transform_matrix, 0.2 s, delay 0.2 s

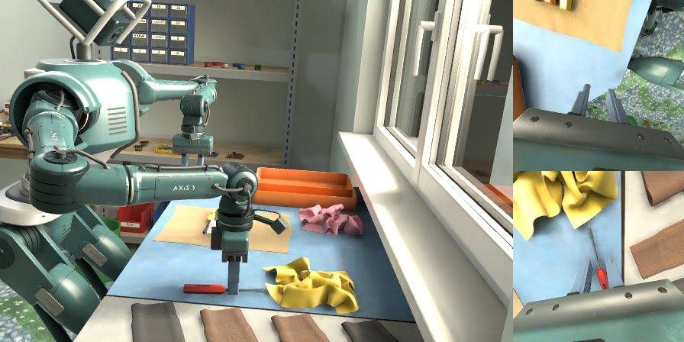R 459 -361 762, 1 1 -100, 12 -99 -1, 25. L 273 168 808, 1 0 -100, -100 0 -1, 31. Base. Camera 541 -1229 1242, -6 96 -28, 100 7 6
right matrix: 0.993 0.117 0.011 0.459 0.117 -0.993 0.009 -0.361 0.012 -0.008 -1.000 0.762; gripper: 0.025
left matrix: 0.001 -1.000 0.011 0.273 -1.000 -0.001 -0.001 0.168 0.001 -0.011 -1.000 0.808; gripper: 0.031
base: 0.000 0.000 0.000

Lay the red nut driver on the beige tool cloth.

right matrix: 0.993 0.118 0.011 0.459 0.117 -0.993 0.009 -0.360 0.012 -0.008 -1.000 0.754
